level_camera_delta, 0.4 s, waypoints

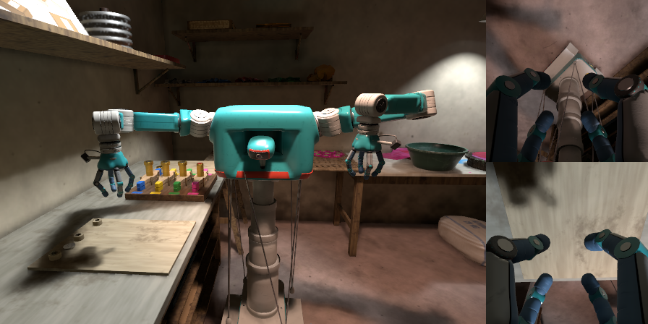R -401 300 823, 1 100 0, 78 0 62, 48, tips 0 -31 123, 31 0 123, 0 31 123, -31 0 123. L 383 260 853, 0 100 1, -14 1 -99, 45, tips 0 29 124, 30 0 123, 0 -29 123, -30 0 123. Base. Camera 499, 0 25 97, 100 1 0

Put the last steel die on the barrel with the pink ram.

R395596485500500500501t500500500i500500500m500500500r500500500 L500500500500500500499i500500500m500500500r500500500 B500500500
